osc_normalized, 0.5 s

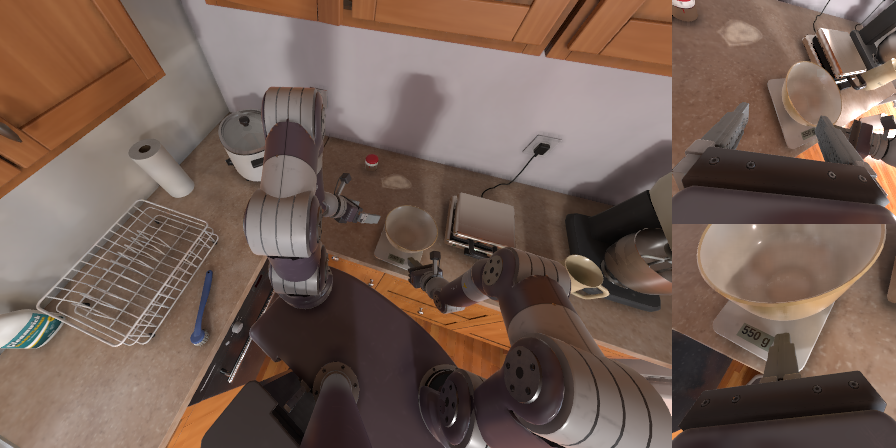R 381 2 37, 47 56 -68, 77 -64 2, 0. L 371 220 178, 67 -39 -64, -23 -92 32, 94. Camera -8 42 817, 38 31 -87, 63 -78 0

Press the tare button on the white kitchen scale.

[0.006, -0.002, 0.034, 0.000, 0.000, 0.000, 1.00, 0.003, 0.000, -0.001, 0.000, 0.000, 0.000, -1.00]
